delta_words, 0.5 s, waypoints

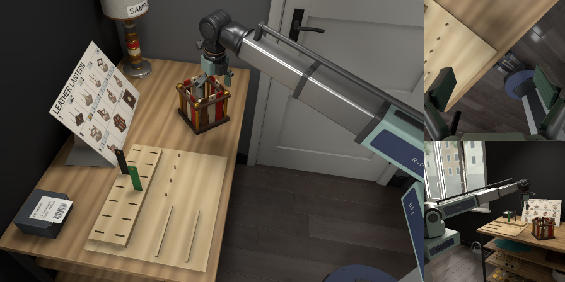R 14 650 820, -1 100 1, 84 0 54, 96. Base. Camera 917, 1 74 68, 100 -1 0

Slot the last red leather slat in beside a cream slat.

done
